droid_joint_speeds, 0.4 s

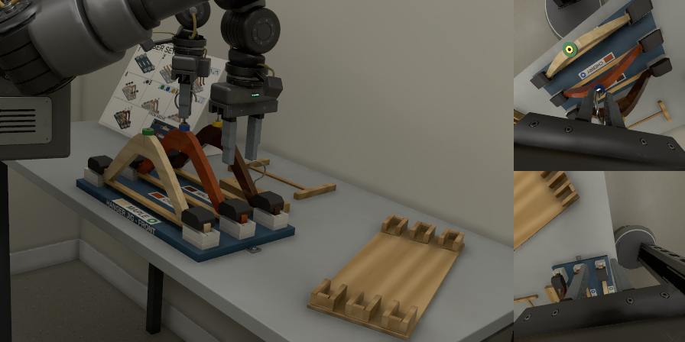R joints 124 33 -112 134 -69 18 82, 401 -220 1043, 0 0 -100, -96 -28 0, 40. L joints 117 15 -103 121 -71 19 166, 421 96 1040, 0 0 -100, 50 86 0, 19. Torso joints 734. Base. Camera -73 -1178 1359, 45 84 -30, 89 -44 9

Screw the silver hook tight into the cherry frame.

[0.00, 0.00, 0.00, 0.00, 0.00, 0.00, 0.00, 0.64, 0.00, 0.00, 0.00, -0.01, 0.00, 0.00, 0.00, 0.99, 0.000, 0.000, 0.000, 0.000]
